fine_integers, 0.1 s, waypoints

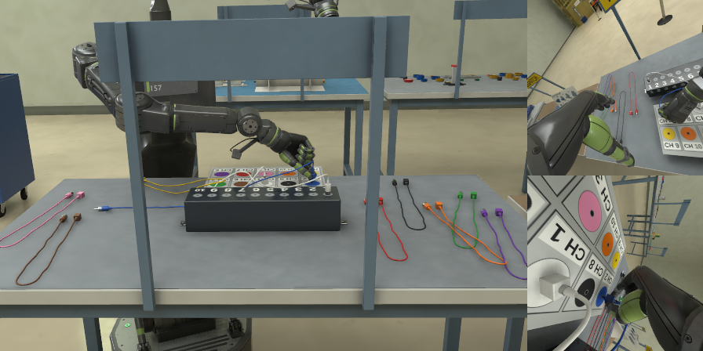R 474 282 78, 63 44 -64, -65 75 -12, 3, tips 18 34 124, 16 59 125, 6 45 63, -10 43 56, -22 42 51. L 406 384 345, 0 0 -100, -100 0 0, 96, tips 15 12 123, 21 -106 124, 4 -106 125, -13 -107 122, -28 -104 102. Base. Camera 1727 -369 530, -88 36 -31, 39 92 -2
47439,28179,7848,-8546,21118,2333,318,1769,3399,12374,1565,5912,12528,641,4522,6273,-994,4307,5571,-2191,4211,5054,40637,38359,34508,22208,-22182,-15,9600,1505,1199,12309,2109,-10564,12424,397,-10618,12530,-1254,-10690,12154,-2813,-10439,10221,0,0,0

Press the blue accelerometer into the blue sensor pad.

47404,28129,7311,-8549,21113,2330,0,1758,4374,12083,1681,4880,12198,634,4504,6301,-1006,4331,5563,-2154,4213,5045,40638,38321,34520,22215,-22193,-12,9600,1505,1199,12309,2109,-10564,12424,397,-10618,12530,-1254,-10690,12154,-2813,-10439,10221,29,-6,1
